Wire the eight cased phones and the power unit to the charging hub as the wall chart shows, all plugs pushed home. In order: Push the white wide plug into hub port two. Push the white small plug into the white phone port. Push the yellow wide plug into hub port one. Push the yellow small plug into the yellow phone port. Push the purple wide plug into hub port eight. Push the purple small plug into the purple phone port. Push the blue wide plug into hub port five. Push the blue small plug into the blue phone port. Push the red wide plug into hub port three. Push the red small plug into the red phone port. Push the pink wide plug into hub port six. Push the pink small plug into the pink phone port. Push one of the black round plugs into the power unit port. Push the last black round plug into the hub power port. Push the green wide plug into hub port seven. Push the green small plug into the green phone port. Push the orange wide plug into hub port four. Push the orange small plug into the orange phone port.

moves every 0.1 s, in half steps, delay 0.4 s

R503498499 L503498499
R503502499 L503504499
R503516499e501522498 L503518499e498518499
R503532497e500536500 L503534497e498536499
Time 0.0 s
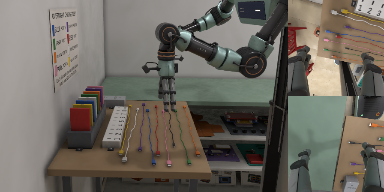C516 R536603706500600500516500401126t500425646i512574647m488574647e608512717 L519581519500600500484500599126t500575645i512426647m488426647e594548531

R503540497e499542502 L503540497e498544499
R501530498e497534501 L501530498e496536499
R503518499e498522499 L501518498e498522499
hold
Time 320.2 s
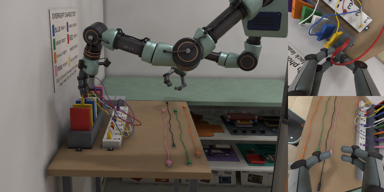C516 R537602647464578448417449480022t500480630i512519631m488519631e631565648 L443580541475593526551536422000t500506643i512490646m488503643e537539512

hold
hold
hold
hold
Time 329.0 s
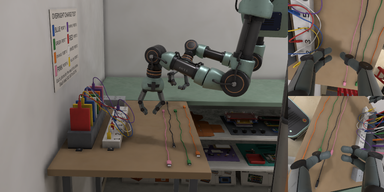C516 R541601646464578449422445470022t500480630i512519631m488519631e636565647 L507605562492599508600507504019t500518645i512482647m488482647e583565528

B496496531
B495495542
B494494552
B493493561
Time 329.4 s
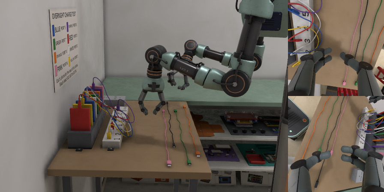C516 R540601645465578449422445469022t500480630i512519631m488519631e636565647 L508605561492599508600507505019t500518645i512482647m488482647e584565528

B492492568
B492491573
B492490576
B491490576
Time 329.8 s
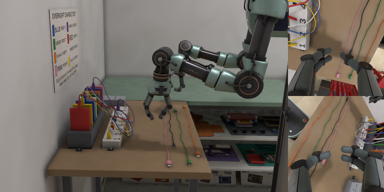C516 R535601633472578445427445459022t500480630i512519631m488519631e630565648 L514605545491599507598507518019t500518645i512482647m488482647e593565523

B491491574
L502498501 B492492570
B493492563
B494493557
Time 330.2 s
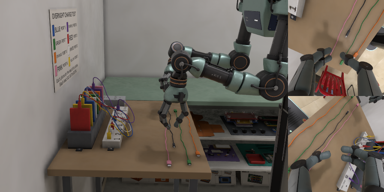C516 R529601612485578440438445444022t500480630i512519631m488519631e618565648 L529605522490599505592507540019t500518645i512482647m488482647e610565518

B495494547
B496496536
B497498523
B499499510
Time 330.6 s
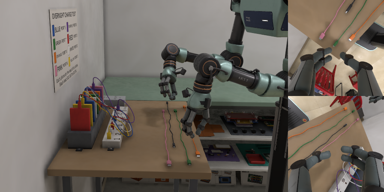C516 R529601593498578438451445432022t500480630i512519631m488519631e608565646 L546605504489599503582507557019t500518645i512482647m488482647e627565517

hold
hold
hold
hold
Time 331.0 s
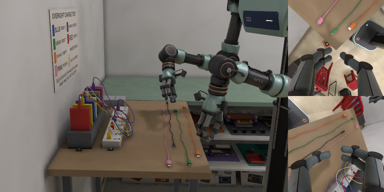C516 R529601584503578438458445428022t500480630i512519631m488519631e603565644 L556605497489599501576507565019t500518645i512482647m488482647e636565517

hold
hold
hold
hold
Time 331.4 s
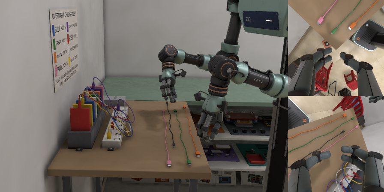C516 R529601584504578438458445428022t500480630i512519631m488519631e603565644 L555605497489599501576507565019t500518645i512482647m488482647e636565517

Rt500499502i500502502m500502502
Rt500489510i500512510m500512510
Rt500471517i500531517m500531517
Rt500457514i500546513m500546513
Rt500461506i500541505m500541505
Rt500476500
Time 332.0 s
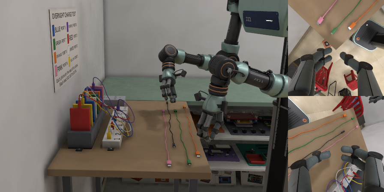C516 R529601584503578438458445428023t500479630i512519631m488519631e603565644 L555605497489599501576507565019t500518645i512482647m488482647e636565517

Rt500486497i500511498m500511498
Rt500493498
Rm500502500
Lt500502501i500499500m500498501
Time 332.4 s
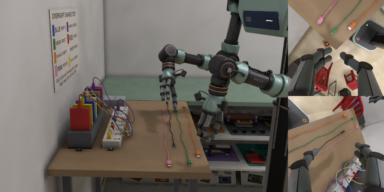C516 R529601584503578438458445428107t500439648i512563649m488563648e603565644 L555605497489599501576507565019t500518645i512482647m488482647e636565517

Lt500513504i500488503m500487503
Lt500531506i500469505m500468505
Lt500546501i500453501m500455501
Lt500541497i500461497m500457497
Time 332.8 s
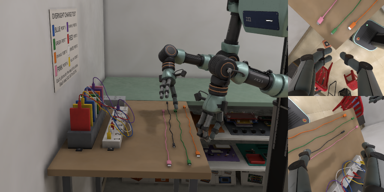C516 R529601584503578438458445428126t500425645i512574647m488574646e603565644 L555605497489599501576507565019t500518645i512482647m488482647e636565517

Lt500526495i500472495m500472495
Lt500513496i500486496
hold
Li500498499
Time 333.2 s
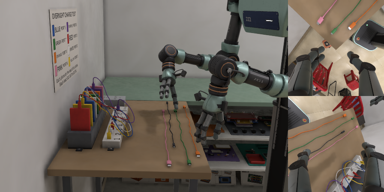C516 R529601584503578438458445428126t500424645i512574647m488574647e603565644 L555605497489599501576507565077t500547651i512454652m488454652e636565517

R500498500t500508500i500493500m500493500 L499500502t500494499i500506499m500506499
R494494498t500513500i500488500m500488500 L493502502500502500500t500488500i500512500m500512500
R487492495498498499500t500512500i500489500m500489500 L484504502499504497500t500489500i500511500
R479490492496498499500t500509500i500490500m500490500 L475508503499504497500t500491499i500511499m500510499
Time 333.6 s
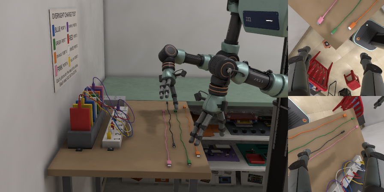C516 R529601584503578438458445428126t500424645i512574647m488574647e603565644 L555605497489599501576507565126t500574646i512427647m488427647e636565517

R476488491496498499500t500507500i500489500m500489500 L470512505499504497500t500493499i500511499m500510499
R474488490497498497500t500506500i500489500m500489500 L467512507499506497500t500494500i500511500m500510500
R474486490496498499500t500506500i500489500m500489500 L468512505499506497500t500494500i500512500m500512500
R474486490496498499500t500506500i500489500m500489500 L468512505499506497500t500494500i500513495m500512497
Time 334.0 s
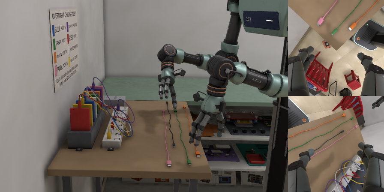C516 R528600583504578438458445428110t500436646i512563647m488563647e601565643 L554605497490599501577507564110t500564646i512437647m488437647e634565518

R476486491496496499500t500507500i500489500m500489500 L470512505499506497500t500493500i500512492m500512494
R475486492t500508500i500489500m500489500 L470512505499506497500t500492500i500513485m500513487
R473486492496498499500t500509500i500489500m500489500 L468512505499506497500t500491497i500511488m500512486
R474486490497498497500t500509500i500488500m500488500 L468512505499506497500t500491494i500511493m500511491
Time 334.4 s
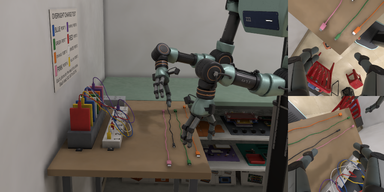C516 R522598581506576436458443429089t500444646i512550647m488551647e594564641 L546608498492600501579505561089t500556646i512450647m488449647e626564520

R474486490497498497500t500509500i500488500m500488500 L468512505499506497500t500491490i500510498m500510496
R474488490496498499500t500510500i500487500m500487500 L470512505500504496500t500487487i500506500m500506499
R476488491496498499500t500512500i500488500m500487500 L473512504499504497500t500489490i500506500m500506500
R476486491496498499500t500512500i500494500m500494500 L474514505501504498500t500492494i500505500m500505500
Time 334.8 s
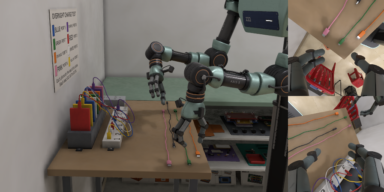C516 R516595579509574434459442429067t500453646i512537647m488538647e587562640 L539612499495600501582504557062t500546645i512468633m488467635e619561521

R476486491498498499500t500512499i500495499m500495499 L477516504501504498500t500495498m500505500
R476486491498498499500t500506499i500498499 L480518503t500495500
R475486488496496499500t500504499i500494499m500494499 L484518502498502499500t500494500
R474486490496496499500t500504500i500499500m500499500 L484520502t500496499i500501499m500501499
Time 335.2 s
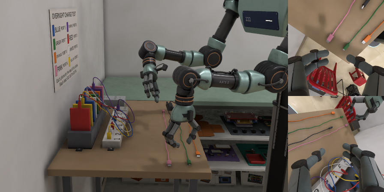C516 R510593576511573432459441430041t500465646i512523647m488523647e580559637 L532615500498600500584501554038t500532631i512477631m488476631e611558521

R478488491496498499500 L486518503500502500500t500494498i500504498m500504498
R483490493t500504500 L489514502500502500500t500499500i500501500m500501500
R489492496498500499500i500498499m500498499 L493508502500502500500t500497499i500503499m500503499
Rt500501500i500501500m500501500 Lt500499501i500498501m500498501
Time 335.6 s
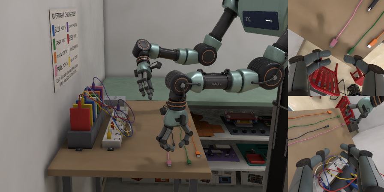C516 R504590574514571431460440431025t500476645i512518646m488518646e573556635 L527619501500600500585500552027t500525630i512481631m488481631e605555520

Rt500502500i500498500m500498500
Rt500501501i500501501m500501501 L504498501
hold
hold
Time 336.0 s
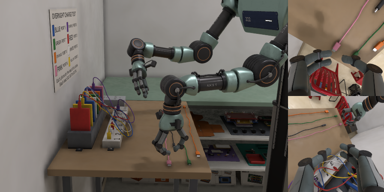C516 R499588573516569429460439432020t500480645i512517646m488517646e568553634 L524623501500600500586500551021t500521629i512483630m488483630e601553520

Ri500501500m500501500
hold
hold
hold
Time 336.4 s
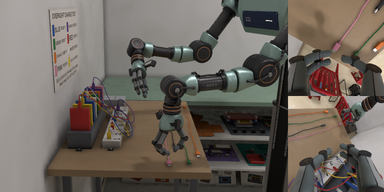C516 R499588573515569429460439432019t500481646i512517647m488517647e568553634 L524623502500600500586500551022t500520629i512481631m488481631e601553520

hold
R503498499 L503498499
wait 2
R503498499 L503508499500508500500
L503520499500516500500
L503532499500524500500
L501538498499526502500
L501536498499520502500
L502528501500510500500
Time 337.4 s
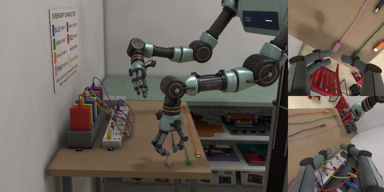C516 R499588572515569429460439432020t500481646i512518647m488518647e568553633 L524624501500600500587500549022t500520629i512481631m488481631e601553519

L502520501
L502512501
hold
hold
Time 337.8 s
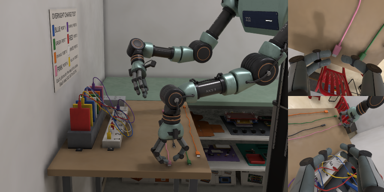C516 R499588572515569429460439432020t500481646i512518647m488518647e568553633 L524632501500600500594500534022t500520629i512481631m488481631e599551518

hold
hold
L504500501
hold
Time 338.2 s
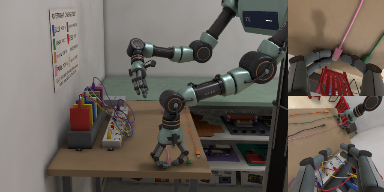C516 R499588572515569429460439432020t500481646i512518647m488518647e568553633 L524635501500600500595500532022t500520629i512481631m488481631e597550518

L504500501
L504502500t500495500i500504500m500504500
Li500505500m500505500
L504500500t500495500
Li500505500m500505500
Lt500500501i500505500m500505500
Lt500502500i500499500m500500501
Lt500498498i500501499m500501499
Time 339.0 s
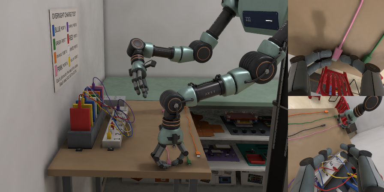C516 R499588572515569429460439432020t500481646i512518647m488518647e568553633 L524635501500600500595500532016t500517629i512484630m488484630e597550517

Lt500494496i500503497m500503497
Lt500492495i500506497m500505497
hold
Lt500492497i500507498m500505499
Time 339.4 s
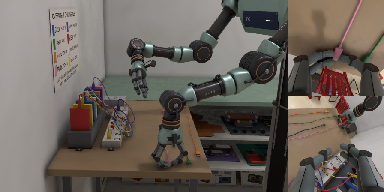C516 R499588572515569429460439432020t500481646i512518647m488518647e568553633 L524635501500600500595500532012t500516630i512487631m488487631e597550517

hold
Li500508497
Lt500492496i500509496m500504499
R501498496 L502498501
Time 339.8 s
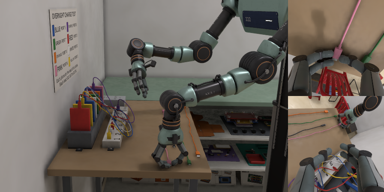C516 R499588572515569429460439432020t500481646i512518647m488518647e568553633 L524635501500600500595500532010t500515628i512487630m488489629e598550517

R499498491 L502494501
R497500486 L500482504
R495500481 L499468508t500491495i500511495
R495498479 L495454519
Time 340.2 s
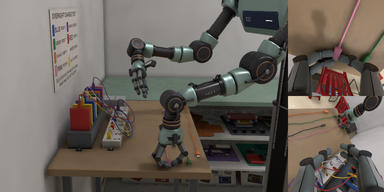C516 R499588572515569429460439432020t500481646i512518647m488518647e568553633 L524635501500600500595500532009t500514629i512486630m488490629e598550517

R494498476 L488438532502500501500
R494500476 L484436541508496501500
R493500478 L482446547517492500500
R494502476 L477454549525488501500
